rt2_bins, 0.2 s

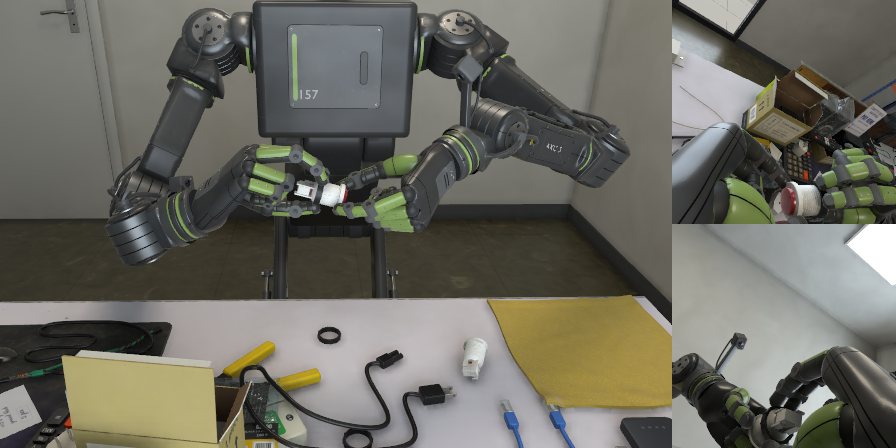R 495 -36 244, 0 97 -23, 17 22 96, 28, tips 15 25 124, 24 67 126, 7 68 125, -10 41 60, -22 40 54. L 499 1 236, -12 -96 -25, -96 5 27, 15, tips 15 -25 124, 15 -66 125, 7 -45 63, -10 -43 56, -22 -42 51. Camera 1144 -31 499, -91 3 -42, 3 100 1

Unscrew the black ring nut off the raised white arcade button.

0 128 127 128 125 63 143 221 128 128 128 128 128 128 128 128 128 128 128 128 128 128 128 128 128 127 126 193 113 254 128 128 128 128 128 128 128 128 128 128 128 128 128 128 128
